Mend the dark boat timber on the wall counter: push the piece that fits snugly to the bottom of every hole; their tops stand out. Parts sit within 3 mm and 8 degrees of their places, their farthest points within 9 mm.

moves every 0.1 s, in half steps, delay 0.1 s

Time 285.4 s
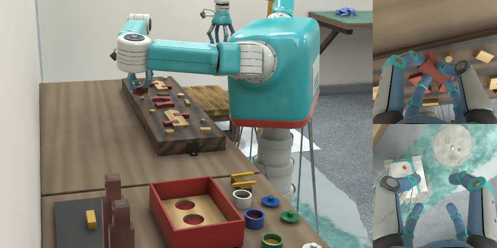C521 R534604768501600500595499531060t500464623i536500623m500537623r463500624e608555791 L462623661501600500434501575008t500511622i527500622m500489622r474500622e467576589

L558500570500566500500
L556500567500564500500
L549502559500556500500
L538506544502544500500
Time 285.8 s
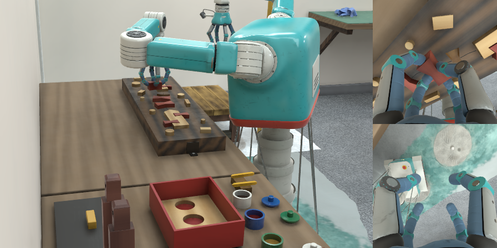C521 R534604768501600500595499531060t500464623i536500623m500537623r463500624e608555791 L473623676501600499476501597008t500511622i527500622m500489622r474500622e469576604

L527508529502528500500
L517508516500516500500
L509506507
hold
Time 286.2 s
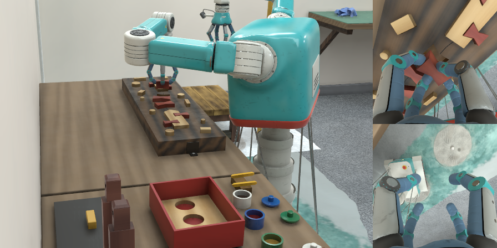C521 R534604768501600500595499531060t500464623i536500623m500537623r463500624e608555791 L477625682501600499496501600008t500511622i527500622m500489622r474500622e470577609

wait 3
L506500499
Li458499470m499538461r543499467
L506498499i458499470m499538461r543499467
Li458499470m499538461r543499467
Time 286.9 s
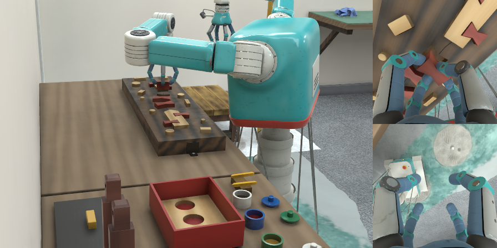C521 R534604768501600500595499531060t500464623i536500623m500537623r463500624e608555791 L477625682501600499495501600008t500511622i527500622m500489622r474500622e470577609

Li458499470m499538461r543499467
L504500498i458499470m499538461r543499467
L504504498498500498500i458499470m499538461r543499467
L506520501491502491500t499473478i458499470m499538461r543499467
L506536503481504486500t499473478i458499470m499538461r543499467
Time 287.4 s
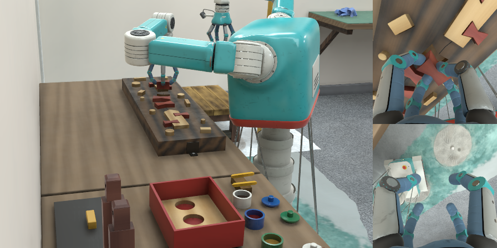C521 R534604768501600500595499531060t500464623i536500623m500537623r463500624e608555791 L477626682503600497496504600008t500511622i527500622m500489622r474500622e470578610

L506534503485502489500t499473478i458499470m499538461r543499467
L504522500t499473478i458499470m499538461r543499467
L502510500t499473478i458499470m498538461r543499467
L500504504t499473478i458499470m498538461r543499467
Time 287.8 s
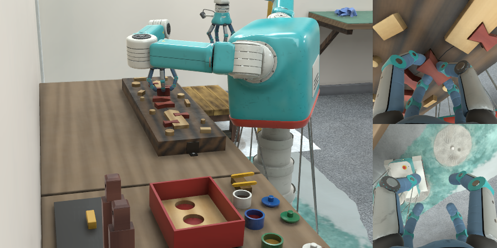C521 R534604768501600500595499531060t500464623i536500623m500537623r463500624e608555791 L477632682509599490497510599008t500511622i527500622m500489622r474500622e471580613

L500502504504500502500t499473478i458499470m498538461r543499467
L502502502506500505500t499473478i458499470m498538461r544499467
L502504500509500507500t499473478i458498470m498538461r544499467
L502506498511500509500t499473478i458498470m498538461r544499467
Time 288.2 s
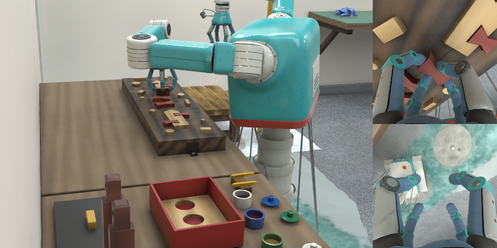C521 R534604768501600500595499531060t500464623i536500623m500537623r463500624e608555791 L477632682506600493497507600008t500511622i527500622m500489622r474500622e471581612

L504510498513500509500t499473478i458498471m498538462r544499467
L506512497511500507500t499473478i458498471m498538462r544499467
L504514496t499473478i458498471m498538462r544498467
L504516496t499473478i458498471m498538462r544498467
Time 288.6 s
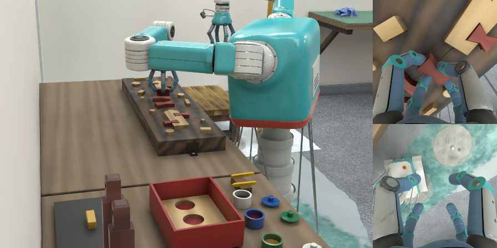C521 R534604768501600500595499531060t500464623i536500623m500537623r463500624e608555791 L477632682501600500497500600008t500511622i527500622m500489621r474500622e470581609

L504516498t499473478i458498471m498538462r544498467
Lt499473478i458498471m498538462r544498467
Lt499473478i458498471m498538462r544498467
Lt499473478i458498471m498538462r544498467
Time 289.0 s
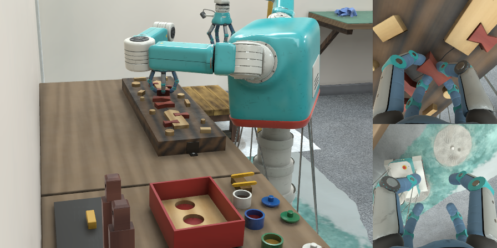C521 R534604768501600500595499531060t500464623i536500623m500537623r463500624e608555791 L477633682501600501497500600008t500511621i527500622m500489621r474500622e469581608

L504514498t499473478i458498470m498538461r544498466
L504524498498500500500t499473478i458498470m498538461r544498466
L504534498t499473478i458498471m498538462r544498467
L504534498t500472476i458500470
L504534498
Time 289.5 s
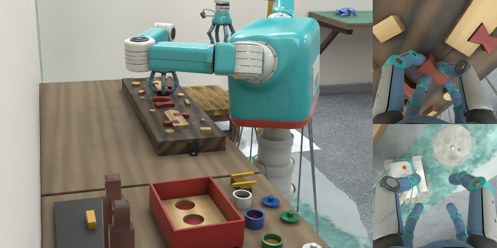C521 R534604768501600500595499531060t500464623i536500623m500537623r463500624e608555791 L478634682500600500497500600008t500511621i527500621m500489621r474500622e470582609

hold
L504526498
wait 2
L504514498t500484490i475500489m500523485r526500488
L504504498t500499500i499500500m500501500r501500500
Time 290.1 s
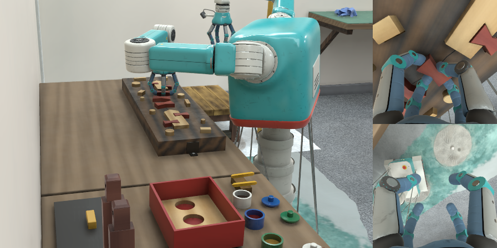C521 R534604768501600500595499531060t500464623i536500623m500537623r463500624e608555791 L478635682501600500497500600009t500511621i527500621m500489621r474500622e470582609

L504502498t500501500i501500500m500499500r499500500
Lt500502500i502500500m500498500r498500500
Lt500503499i502500500m500497499r498500500
Lt500513500i507500500m500488500r493500500
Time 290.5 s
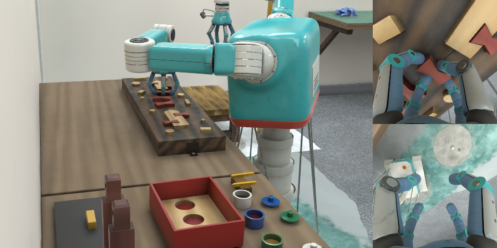C521 R534604768501600500595499531060t500464623i536500623m500537623r463500624e608555791 L477635682501600500497500600015t500514622i530500622m500486622r471500622e470582609

Lt500523501i518500501m500477501r483500501
Lt500519501i521500501m500481501r480500500
Lt500514501i520500501m500488501r482500500
L504500498t500508500i518500500m500493500r487500499
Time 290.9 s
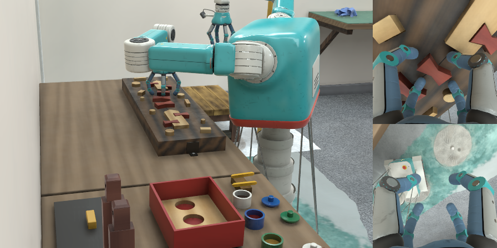C521 R534604768501600500595499531060t500464623i536500623m500537623r463500624e608555791 L478635682501600500497500600056t500536623i545500622m500466623r453500623e470582609

L504486498t500509500i522500498m500490500r493500500
L504466498500500502500i518500497r500500501
L504440500502500502500t500506500i500500501r505500500
L504422500t500502500i489500501r507500500
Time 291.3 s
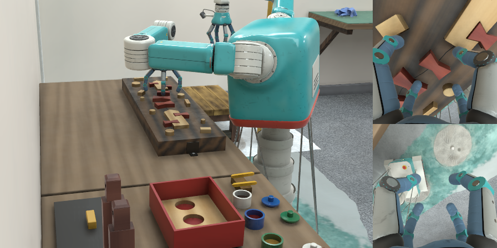C521 R534604768501600500595499531060t500464623i536500623m500537623r463500624e608555791 L478628682500600500497500600073t500544623i564500621m500457623r449500623e470578609

L504412498i485500502r507500500
L504408498i487500500
L506418501i490500500
L506436501e511460513
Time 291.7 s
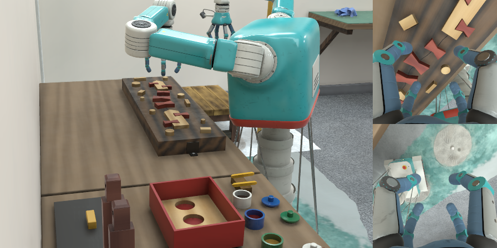C521 R534604768501600500595499531060t500464623i536500623m500537623r463500624e608555791 L477609682500600500497500600075t500545623i548500623m500456623r455500623e471568609

L506458499e509468511
L504474498
hold
hold
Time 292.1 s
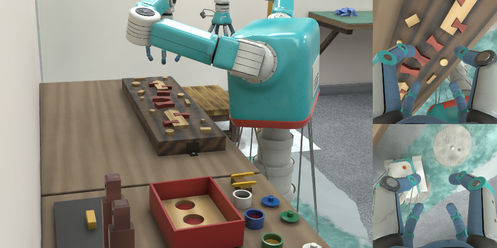C521 R534604768501600500595499531060t500464623i536500623m500537623r463500624e608555791 L478603681500600500497500600075t500545623i545500623m500456623r456500623e472561609

hold
hold
hold
L504500500
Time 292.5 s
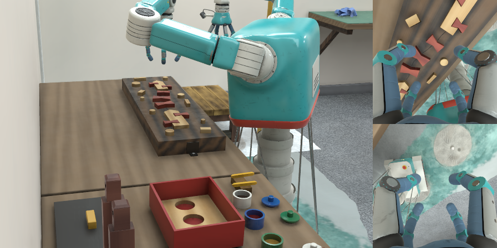C521 R534604768501600500595499531060t500464623i536500623m500537623r463500624e608555791 L478603681500600500497500600075t500545623i545500623m500456623r456500623e472561609

hold
hold
hold
hold
